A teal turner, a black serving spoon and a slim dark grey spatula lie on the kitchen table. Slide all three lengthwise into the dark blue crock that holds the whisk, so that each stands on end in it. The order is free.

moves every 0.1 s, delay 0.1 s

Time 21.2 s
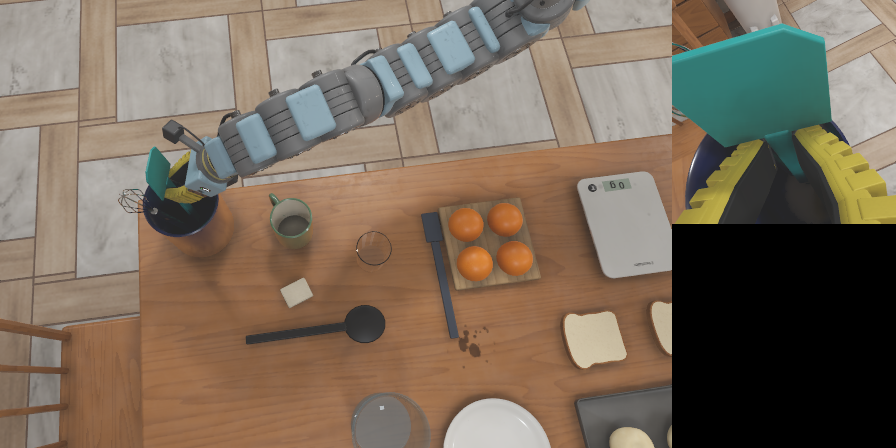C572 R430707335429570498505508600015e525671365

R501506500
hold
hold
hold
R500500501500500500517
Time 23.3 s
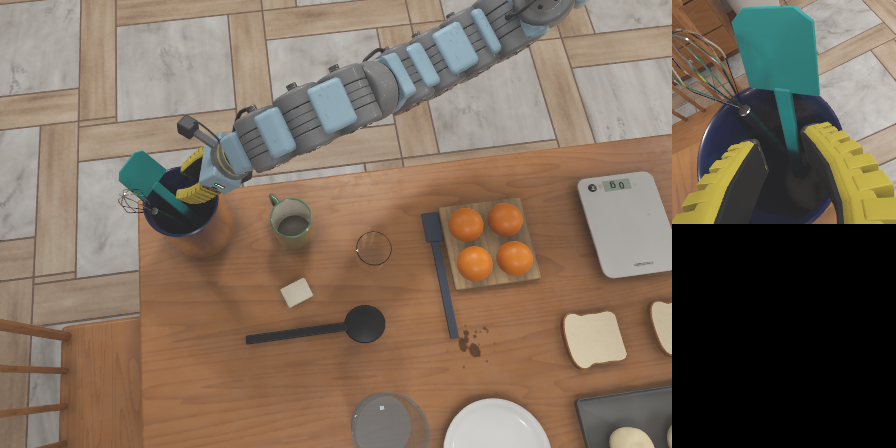C572 R440699334429570496506512599030e530673369

R537487482482508494500
R541496475479508492500
R543504473479508490500
R544509473479508490500
R544511473480507490500
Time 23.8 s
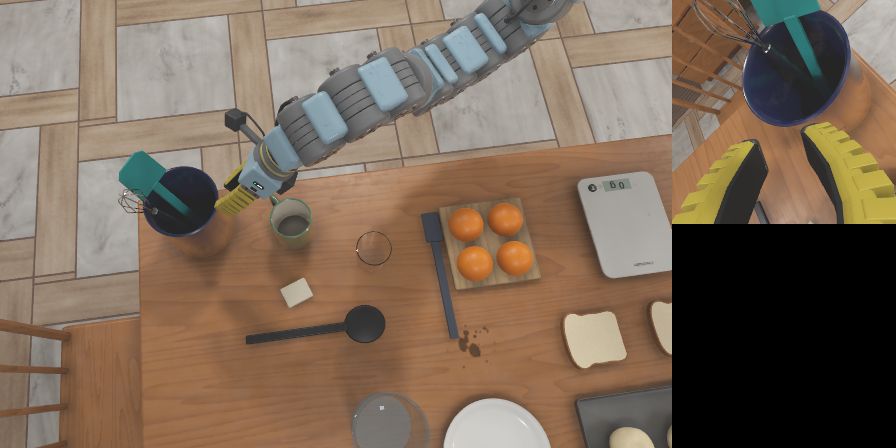C572 R462696323437575480524544587030e541679368

R545513473482506489500
R546514474483506488500
R546514476483506487503
R546514477484506487500
R547514478485506486500
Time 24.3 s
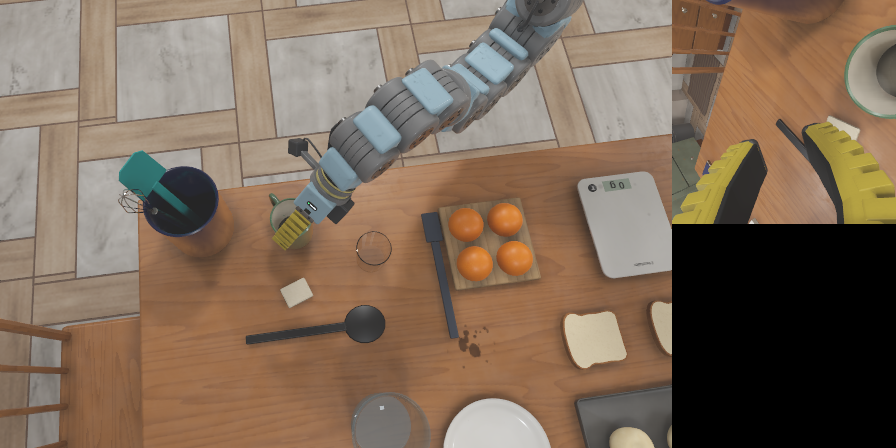C572 R484702310447576463542562567034e554685365

R548514479486506485500
R547514481488506485500
R549516482489505484500
R548516484489505483500
R548517487491506482500
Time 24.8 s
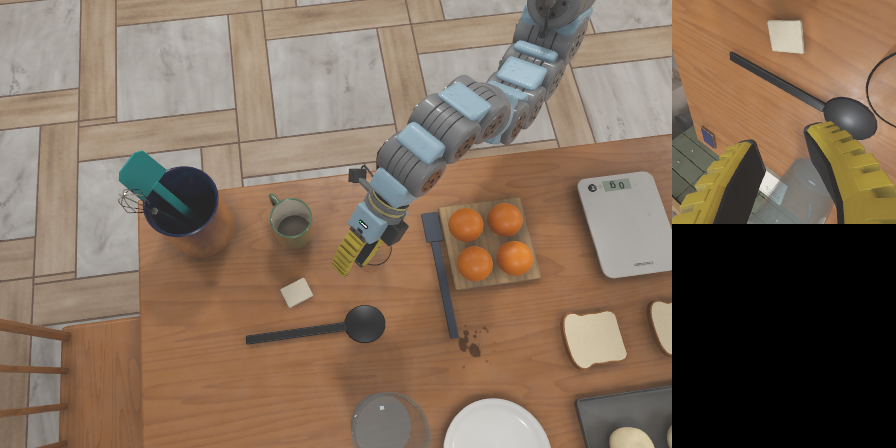C572 R514711298465577447568560542034e577691361

R548520489492506481500
R548522490493505480500
R547523492495505480500
R546526493496506479500
R544529495497507478500
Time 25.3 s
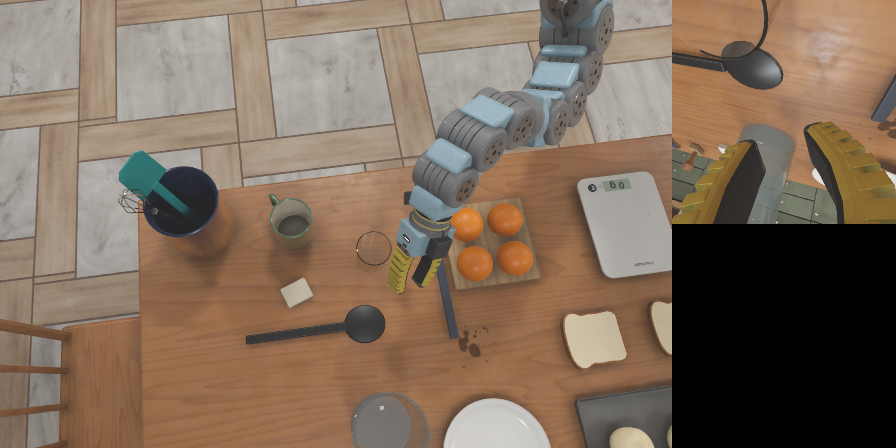C572 R537721293485578439588538528034e591693360

R537528496497507479500
R529527497498506481500
R521524499499505486500
R513517499500503491500
R505507500500502495500
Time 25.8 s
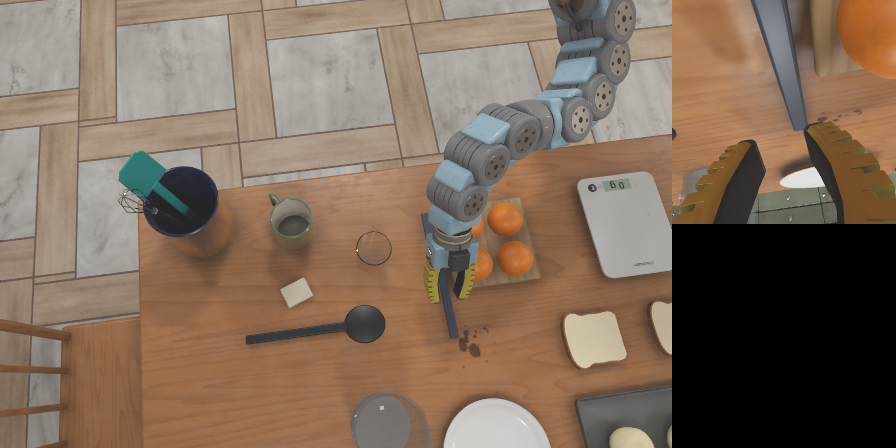C572 R557738290507577436599503514034e601695362

hold
hold
hold
R500501500
hold
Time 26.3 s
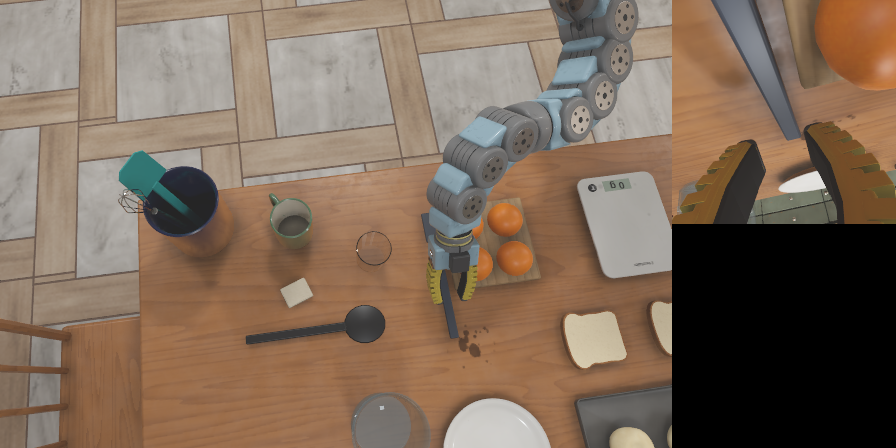C572 R558739290508576436599500513034e601695362

hold
R499501500
hold
hold
hold
R501509498
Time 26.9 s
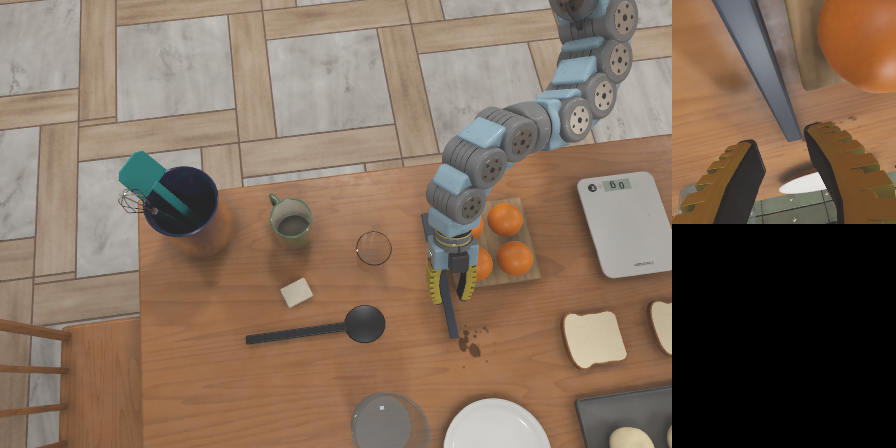C572 R558739290508576436599500513034e601695362

R501517496
R498517498
R494513501
R490508504
R488503507
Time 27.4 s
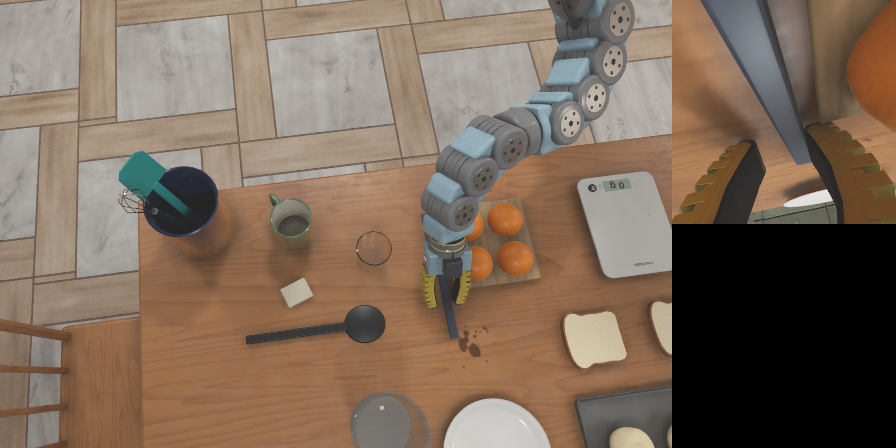C572 R556747290508577436599500513034e599698363

R490500515
R493500524
R496502530
R496502533e501509518
R496503534501499500500
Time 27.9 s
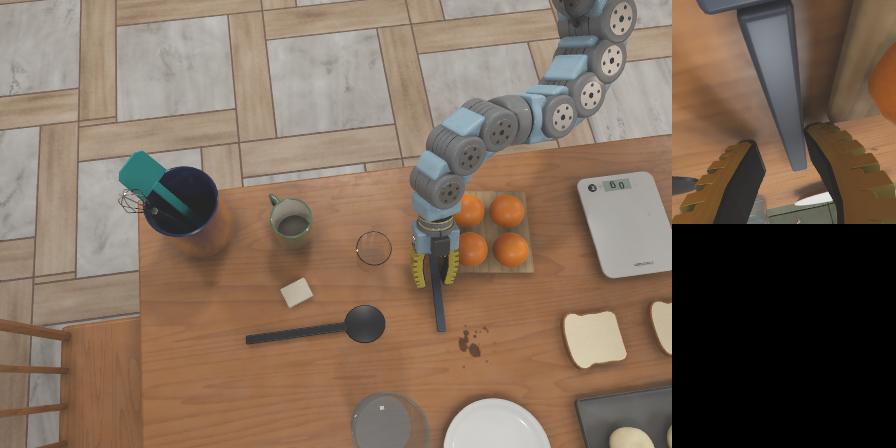C572 R552746301508576436599500513034e597700367

R495502533
R496502530
R497503527
R497503519
R498503512501500500495
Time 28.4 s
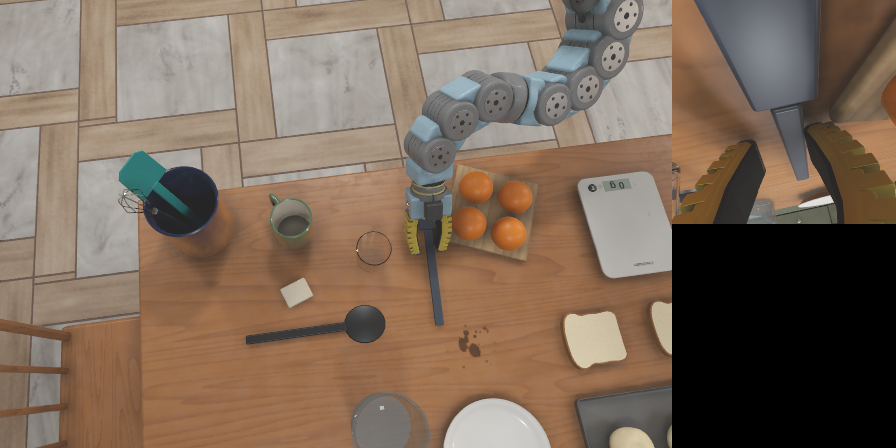C572 R549746319509576436599500513034e598703377

R499503506
hold
R500503502501499501479
hold
R499502501
